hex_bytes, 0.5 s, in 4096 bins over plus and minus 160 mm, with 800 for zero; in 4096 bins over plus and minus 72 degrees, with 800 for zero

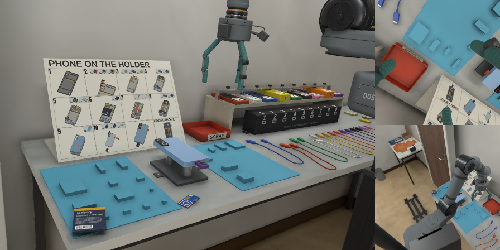R 142 173 1009, 0 100 0, 42 0 -91, 128. Base. Camera 390, 3 30 95, 100 -10 0

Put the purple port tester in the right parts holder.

800800800800800800000AF287D75D
